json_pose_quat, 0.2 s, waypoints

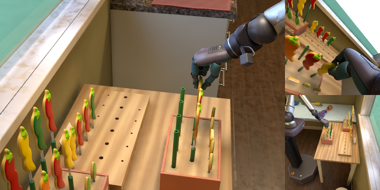R 417 217 254, 15 -6 -99, 98 13 14, 0, tips 15 36 124, 16 55 126, 7 45 64, -10 43 57, -21 41 52. Base. Camera 250 1181 863, 28 -78 -56, -94 -34 2
{"arm": {"position": [0.417, 0.217, 0.254], "rotation": [0.076, 0.658, 0.748, 0.025], "gripper": 0.000, "thumb": [0.015, 0.036, 0.124], "index": [0.016, 0.055, 0.126], "middle": [0.007, 0.045, 0.064], "ring": [-0.010, 0.043, 0.057], "little": [-0.021, 0.041, 0.052]}, "base": [0.000, 0.000, 0.000]}

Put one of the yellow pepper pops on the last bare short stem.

{"arm": {"position": [0.413, 0.215, 0.255], "rotation": [0.082, 0.658, 0.748, 0.035], "thumb": [0.015, 0.043, 0.122], "index": [0.017, 0.047, 0.124], "middle": [0.007, 0.045, 0.063], "ring": [-0.010, 0.043, 0.056]}}
